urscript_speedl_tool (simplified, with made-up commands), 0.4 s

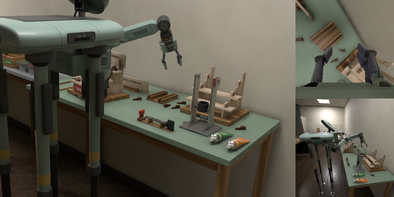R 160 377 1813, 28 92 27, 92 -34 19, 71. Base. Camera 594, 2 31 95, 100 -6 0

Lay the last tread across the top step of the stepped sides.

speedl(in_tool([0.000, 0.000, 0.000, 0.00, 0.00, 0.00]), a=5)
rq_move(103)
set_base([0.029, 0.142, -0.007])
